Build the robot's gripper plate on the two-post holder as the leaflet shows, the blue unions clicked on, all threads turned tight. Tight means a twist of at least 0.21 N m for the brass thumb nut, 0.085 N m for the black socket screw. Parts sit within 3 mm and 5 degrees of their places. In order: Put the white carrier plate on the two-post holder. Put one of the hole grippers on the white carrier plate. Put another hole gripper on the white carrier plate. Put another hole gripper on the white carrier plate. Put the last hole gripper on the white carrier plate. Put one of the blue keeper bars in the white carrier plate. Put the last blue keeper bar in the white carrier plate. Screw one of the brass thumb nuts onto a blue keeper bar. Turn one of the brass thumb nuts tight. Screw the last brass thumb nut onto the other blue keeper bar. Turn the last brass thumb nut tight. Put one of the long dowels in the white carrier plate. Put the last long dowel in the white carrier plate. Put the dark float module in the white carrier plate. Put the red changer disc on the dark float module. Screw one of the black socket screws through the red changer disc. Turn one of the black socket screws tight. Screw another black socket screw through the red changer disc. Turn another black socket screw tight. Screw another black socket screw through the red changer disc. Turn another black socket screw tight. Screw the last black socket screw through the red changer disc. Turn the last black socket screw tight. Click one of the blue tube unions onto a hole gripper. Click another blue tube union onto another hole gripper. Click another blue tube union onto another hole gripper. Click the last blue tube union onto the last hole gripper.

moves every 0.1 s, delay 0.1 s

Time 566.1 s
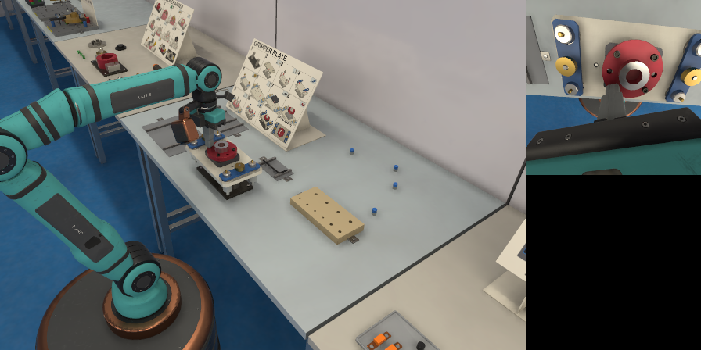C536 R458682534500600500580500440000

R500497500500436500500
R500498500500427500500
R500499500500423500500
R499499500500421500500
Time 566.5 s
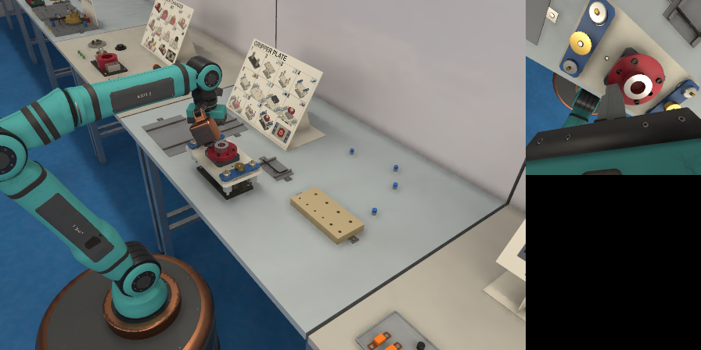C536 R458681534500600500600500509000

R499499500500421500500
R499499500501421500500
R499499500501421500500
R499499499501421500500
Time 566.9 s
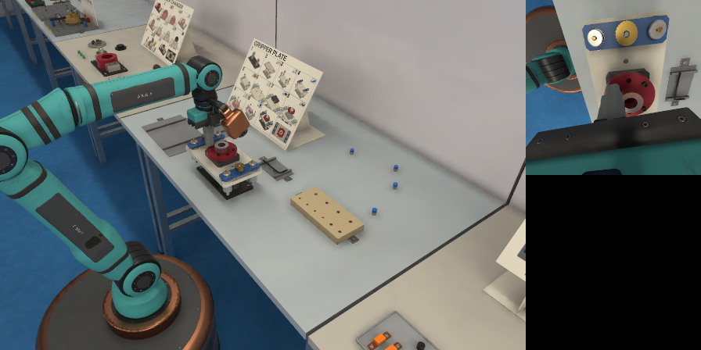C536 R458681534500600500568501573000

R499499499500421499500
R499499499500421499500
R499500500500421499500
R499500500500421500500
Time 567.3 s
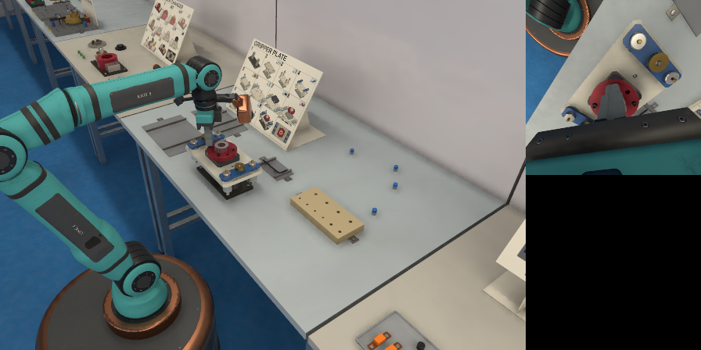C536 R458681534500600500482501598000

R499499500500421500500
R500499500500422500500
R500499499500422500500
R500499499500422501500
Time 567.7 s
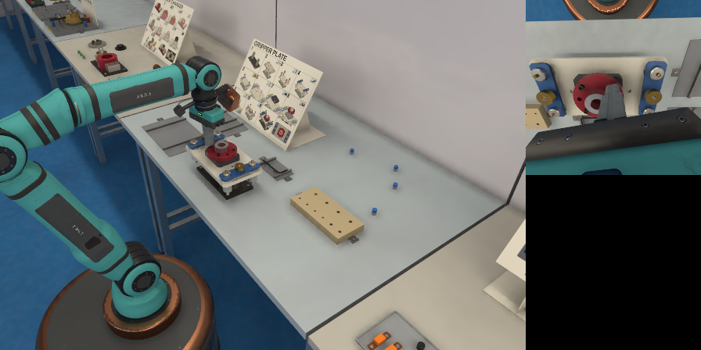C536 R458681534501600500415501553000

R499499499500421501500
R499499500500421501500
R499499500500421500500
R499499500500421500500
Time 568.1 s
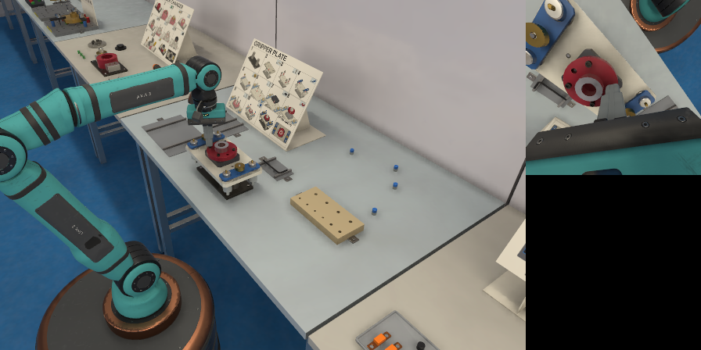C536 R458681534500600500404500473000

R499499500500421500500
R500500500500421500500
R500500500500421500500
R500500500499421500500
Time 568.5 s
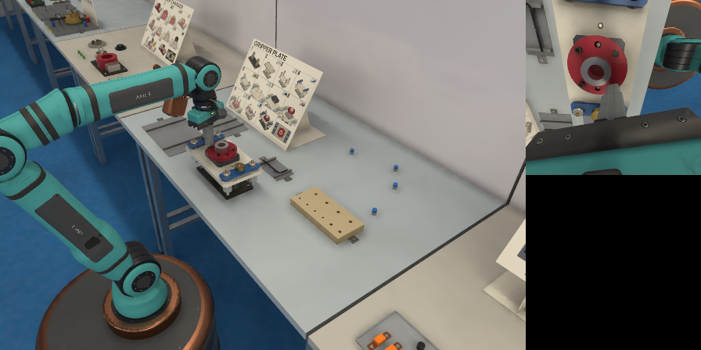C536 R458681534501600501456501410000

R499499500499421500500
R499499500499425500500
R499502500499445500500
R499505500500471500500
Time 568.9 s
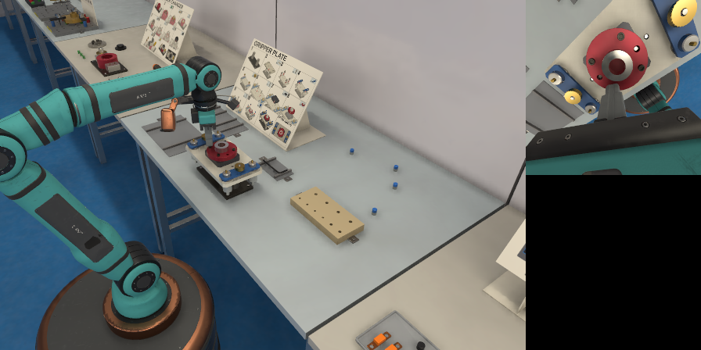C536 R458681534500600500532500405000

R499506500500509500500
R499504500500541500500
R499503499500563500500
R499503499500574500500
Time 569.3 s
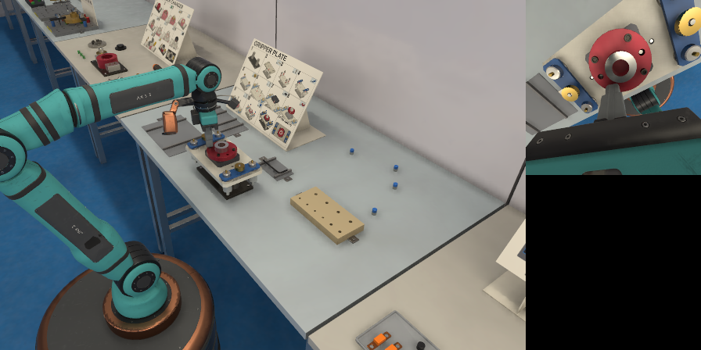C536 R458682534501600500511500401000

R499503499500578500500
R499503499500580501500
R499503499501580501500
R499503499501580501500
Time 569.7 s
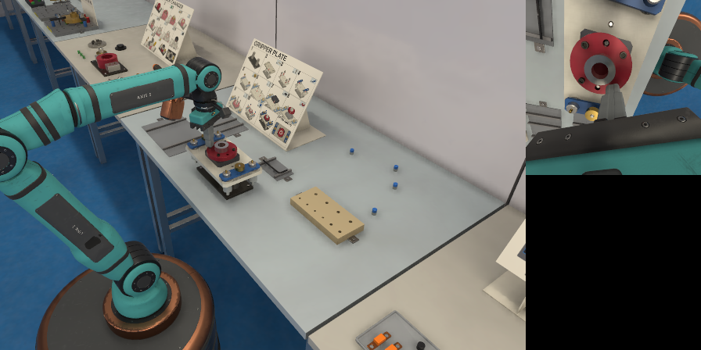C536 R458682534500600500435500424000

R498503499500580500500
R498503499500580500500
R498503500500580500500
R498503500500580500500
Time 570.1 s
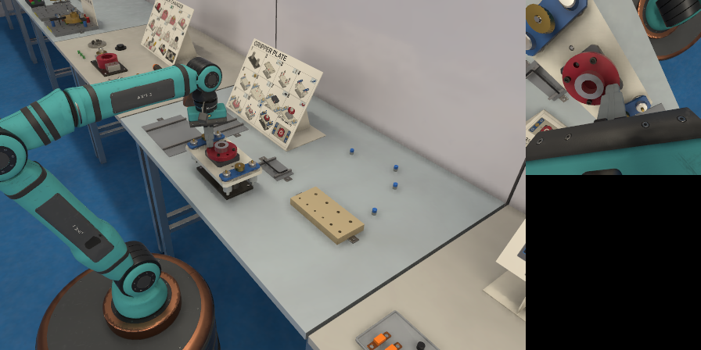C536 R458682534500600500400500497000

R498503500500580500500
R498503500500580500500
R498503500500580500500
R498503500501580500500
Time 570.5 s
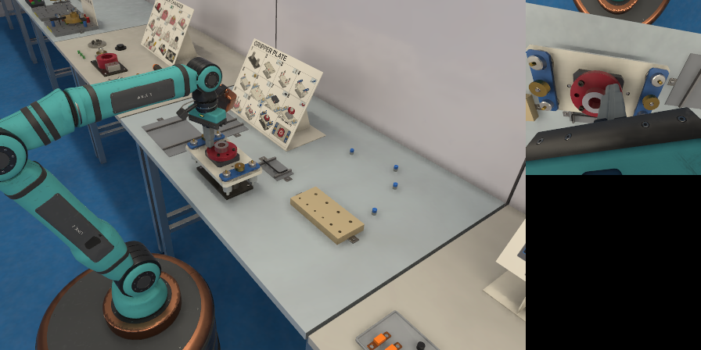C536 R458682534500600500431500572000

R498503500501580500500
R498503500500580500500
R498503501500580500500
R498504501500580500500
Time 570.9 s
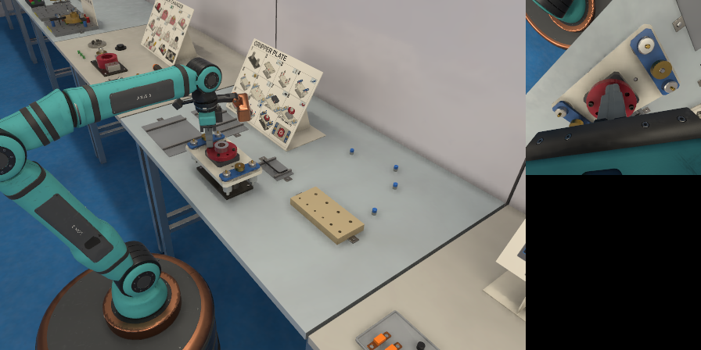C536 R458682534500600500507500600000

R498504501500580500500
R498504501500580501500
R499504501500580501500
R499504501500580501500
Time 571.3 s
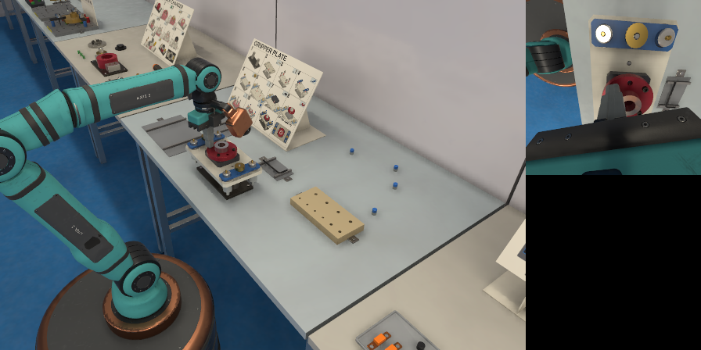C536 R458682534501600500578499562000

R499504501500580501500
R499504501500580501500
R499504501500580501500
R499504501500577500500
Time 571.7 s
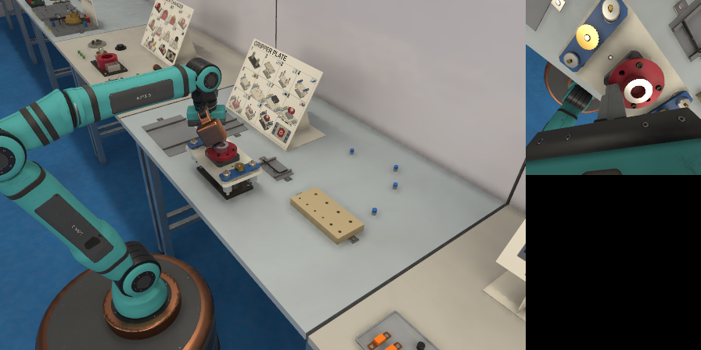C536 R458682534500600500599500484000

R499504501500557500500
R499504500500535500500
hold
R499504500500506501500
